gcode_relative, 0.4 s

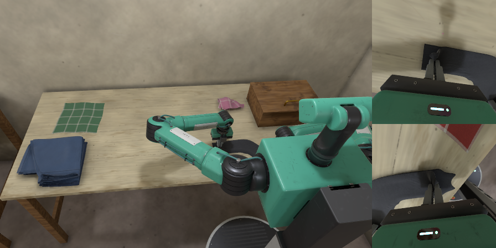R 360 -100 33, 0 -1 -100, -81 -59 0, 4. L 493 167 33, 0 -1 -100, 3 -100 1, 3. Base. Camera -359 505 1169, 67 -11 -74, -13 -99 3

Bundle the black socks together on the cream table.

T1 G91 G1 X-2.3 Y-1.7 Z0.2 A0.0 B0.0 C0.0 S15.3
T2 G91 G1 X-0.6 Y1.8 Z-0.1 A0.0 B0.0 C0.0 S15.3
